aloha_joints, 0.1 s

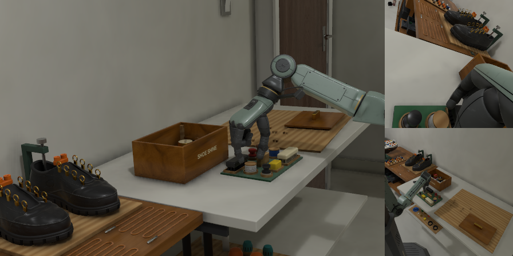R joints 38 3 112 27 -88 -42, 501 -200 56, 0 0 -100, 99 16 0, 24, tips 19 26 148, 19 86 150, 8 53 87, -13 48 80. Torso joints 645. Base. Camera 939 1102 481, -20 -95 -24, -97 22 -5
[0.670, 0.057, 1.952, 0.464, -1.542, -0.736, 0.21, 0.019, 0.026, 0.148, 0.019, 0.086, 0.150, 0.008, 0.053, 0.087, -0.013, 0.048, 0.080, 0.645, 0.000, 0.000, 0.000]

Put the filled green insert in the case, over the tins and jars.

[0.701, 0.065, 1.991, 0.478, -1.597, -0.739, 0.21, 0.019, 0.026, 0.148, 0.019, 0.087, 0.150, 0.008, 0.054, 0.088, -0.013, 0.048, 0.080, 0.644, 0.000, 0.000, 0.000]
